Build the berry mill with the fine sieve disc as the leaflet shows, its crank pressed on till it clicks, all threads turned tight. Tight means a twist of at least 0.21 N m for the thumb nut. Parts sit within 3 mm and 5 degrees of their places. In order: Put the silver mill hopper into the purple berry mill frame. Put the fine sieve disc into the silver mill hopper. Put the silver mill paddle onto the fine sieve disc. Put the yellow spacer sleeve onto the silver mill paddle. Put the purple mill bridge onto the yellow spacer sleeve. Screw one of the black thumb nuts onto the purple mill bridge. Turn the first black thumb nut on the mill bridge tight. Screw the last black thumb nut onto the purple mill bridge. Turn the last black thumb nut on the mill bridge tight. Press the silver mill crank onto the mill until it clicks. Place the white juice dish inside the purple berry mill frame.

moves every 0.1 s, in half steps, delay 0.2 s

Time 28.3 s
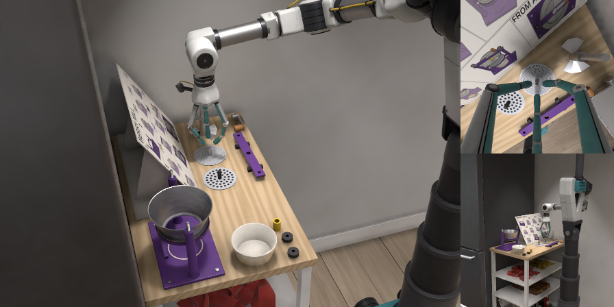C538 R472760602500600500580500560028t500480700i518510700m482510699e556675633

hold
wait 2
R502520499
R502542499
R503556498
R502550499
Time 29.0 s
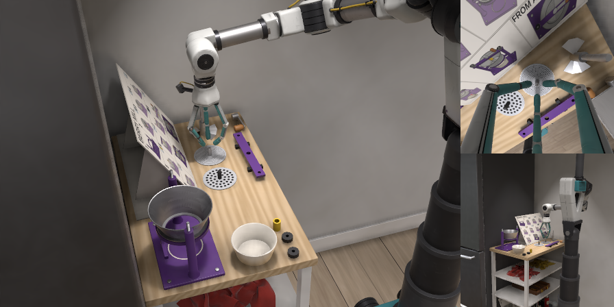C538 R472765602500600500580500560028t500480700i518510700m482510699e556676632

R503530500
hold
hold
hold
hold
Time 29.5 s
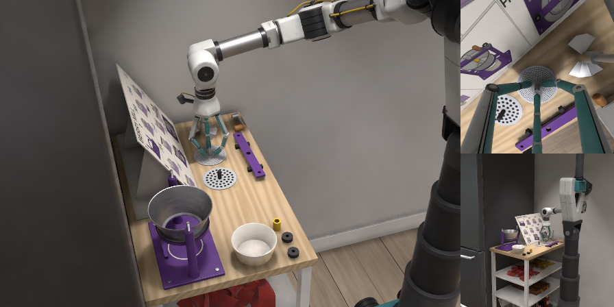C538 R472770602500600500580500560028t500480700i518510700m482510699e556679630

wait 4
Rt500506500i495497500m504498501
Rm508495501
Rt500506500i495497500m504498500
Rt500501499i499499499m502499499
Rt500506498i493496497m506497497
Rt500503500i498499500m503499500
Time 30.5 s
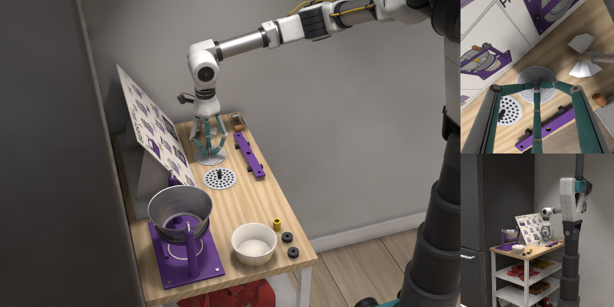C538 R472770602500600500580500560015t500487700i512507700m488507700e556679630

Rt500501500i498499500m502499500
Rt500503499i495498499m505497498
R503478495t500502499i496498499m504497498
R503442488t500504499i496498499m504497498
R505408468i495497499m505496499e495480509
R510394441500498500500t500505499i494497498m506496498
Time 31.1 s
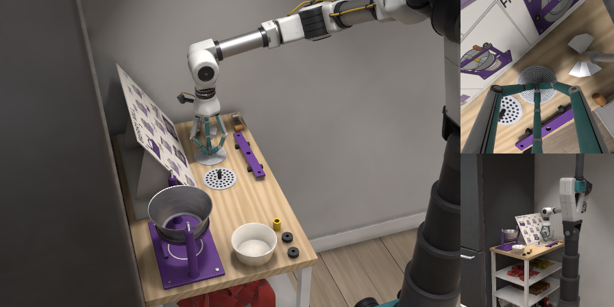C538 R472767602500600500580500560009t500489699i509505699m490506699e556678631

R516398416t500506498i493496497m508495497
R517408398500496500500i492496497
R518420387500496500500t500507497i492495496m510494496
R518430380500494500500
R517436375
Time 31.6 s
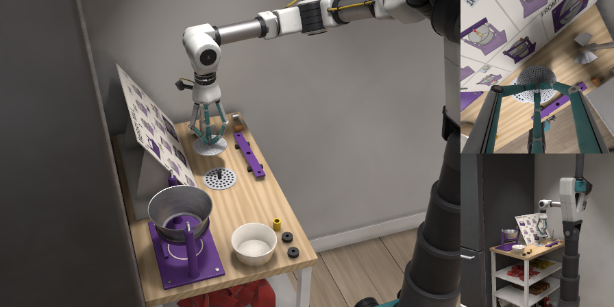C538 R474746583499600500578501562008t500490698i509505699m491505699e552675630

R517442372500494497500i492495497
R516444371
R510446370499494498500e451512421
R505446369500494500500e450506417
R497448370500494500500e445486416
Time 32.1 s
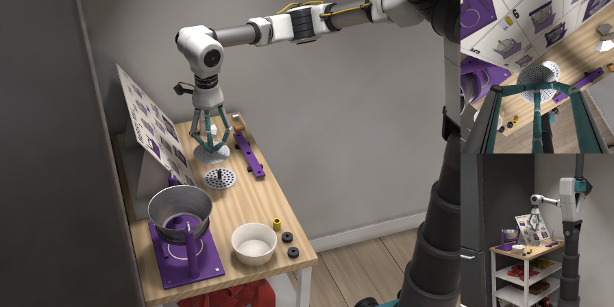C538 R477735558500600500576500565008t500490698i509505699m491505699e543676617

R489448372500494500500e439464416
R479450372500494500500e440454410
R467452376498494501500e444458399
R455456378498494501500
R446474382
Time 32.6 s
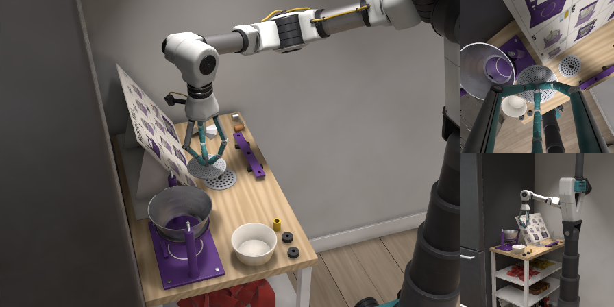C538 R473725531500600500573500568008t500490698i509505699m491505699e530671597

R441502386500496500500
R446540402501496502500
R459578425500496503500
R475600451500496503500
R489604476
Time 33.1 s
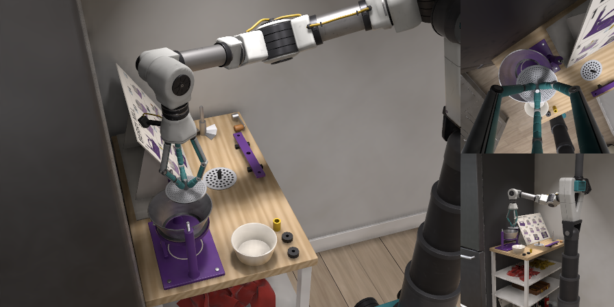C538 R460730507501600500571499571008t500490698i509505699m491505699e523665572

R495580491
R500548497
hold
hold
hold
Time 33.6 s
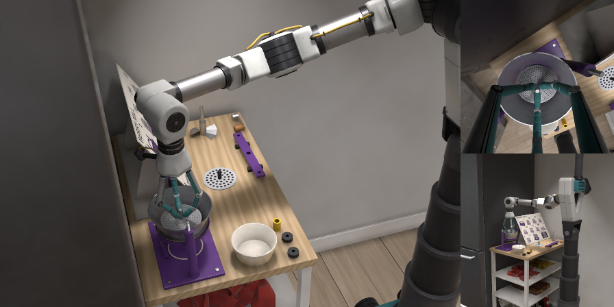C538 R459744505501600500570499571008t500490698i509505699m491505699e524670566

hold
R502500499
R503504498503500498500
R502508496503500495500
R503510495
R505510496
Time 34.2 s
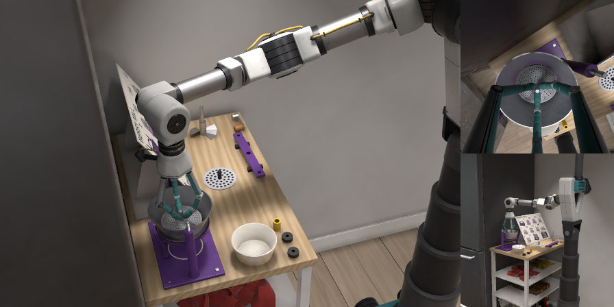C538 R458745506502600501570498571008t500490698i509505699m491505699e524670565

R504510499
R504510502
R503510500
R503512500
R503510500
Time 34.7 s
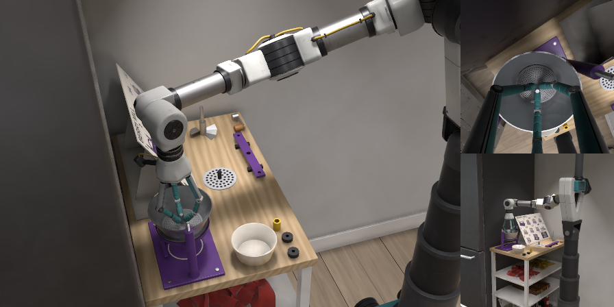C538 R459748505503600501570497571008t500490698i509505699m491505699e525670563

R504510499t500506498i492496497m510493495
R504510499
R504510499
R503512500
R503496500
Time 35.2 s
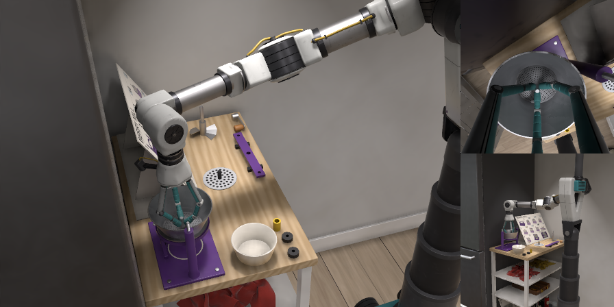C538 R459750505503600501570497571008t500490698i509505699m491505698e525671563

hold
hold
hold
hold
hold
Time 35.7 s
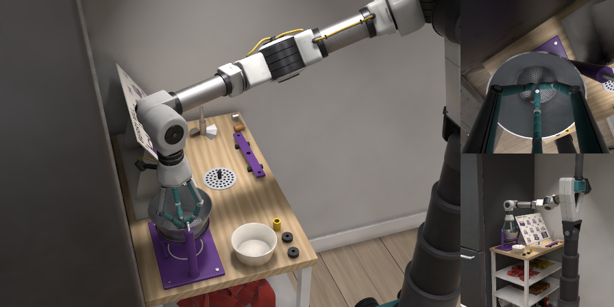C538 R459750506503600501570497571008t500490698i509505699m491505698e525671563

Rt500503499i496498499m505497498
Rt500499500i500500501m501500500
R504494499i501500500m499500500
Rt500499500i501501500m499501500
Rt500498500i502501499m498501500
Rt500497500i502502500m498501500
Rt500493500i507504500m494504500
Rt500493501m494504501
Rm495503501
Ri502501501
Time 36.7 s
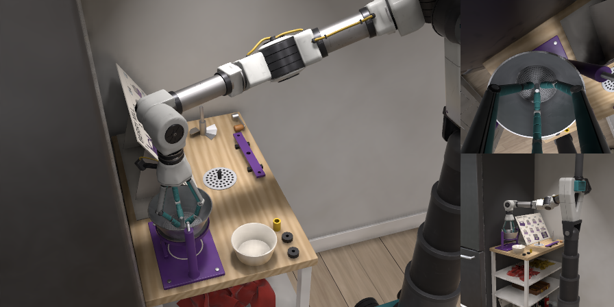C538 R459750506503600501570497571024t500481699i516509699m485509699e525671563

R503476500t500495500i505503500m494503500
R503440500t500495500i505503500
R503398510498500504500t500496500
R507372528497502510500
R511374553493504523500
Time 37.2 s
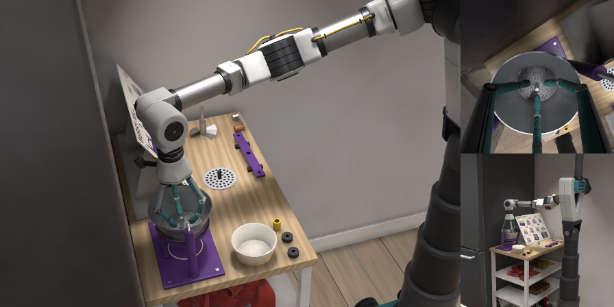C538 R459745506503600501570497571038t500475699i522512699m478512699e524668566

R515396577488506537500
R521424595485508550500
R524448616484510558500
R526466634484510564500
R525482646489512551500
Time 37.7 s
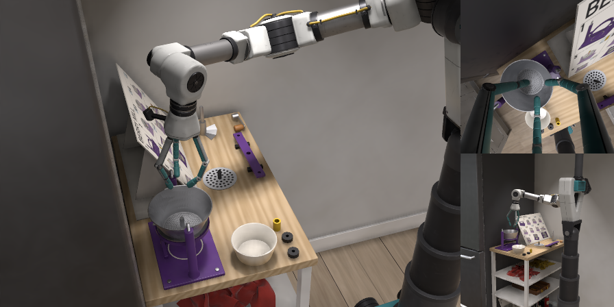C538 R459722522474596494571523567039t500474700i523513699m477513699e529668598

R523494650495514532500
R516504647501516514500
R511516647505518503500
R510520649507518499500
R510522649507518499500
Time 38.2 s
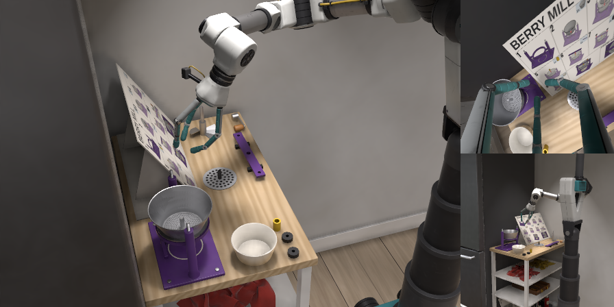C538 R461720551450587494568543559039t500474700i523513699m477513699e547664630

R511522651507518499500
R511522651506518498500
R509522651507518492500
R506524650508518484500
R501526651507520467500
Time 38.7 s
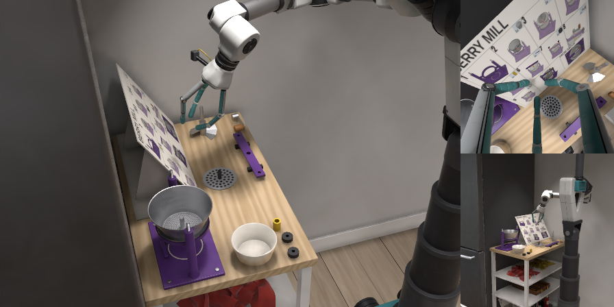C538 R463726587452587506577539551039t500474700i523513699m477513699e561654646

R497530649506518449500
R498536646501516443500
R499544638500514444500
R503552614498510461500
R505554585500508477500
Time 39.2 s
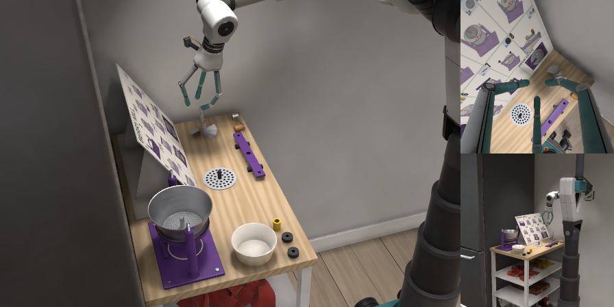C538 R465734620483598513591510541039t500474700i523513699m477513699e560654645

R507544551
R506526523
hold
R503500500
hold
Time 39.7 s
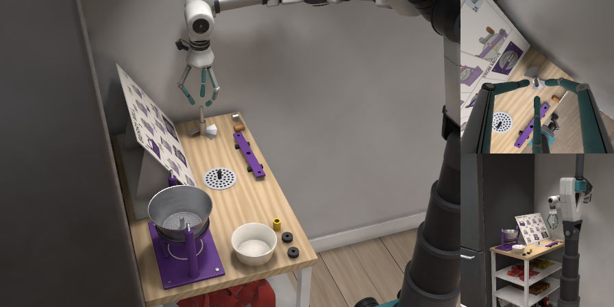C538 R466743631494599512593501538039t500474700i523513699m477513699e558657642

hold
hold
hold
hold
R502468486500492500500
